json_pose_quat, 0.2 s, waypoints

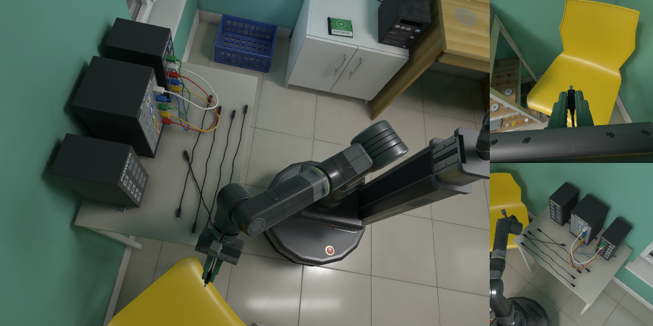R 485 425 911, 12 75 -65, 99 -16 0, 11. Base. Camera 486 435 1754, -4 -37 -93, -98 -17 11
{"arm": {"position": [0.485, 0.425, 0.911], "rotation": [0.272, -0.690, -0.589, -0.321], "gripper": 0.011}, "base": [0.000, 0.000, 0.000]}

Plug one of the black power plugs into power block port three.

{"arm": {"position": [0.503, 0.402, 0.905], "rotation": [0.252, -0.725, -0.546, -0.336], "gripper": 0.000}}
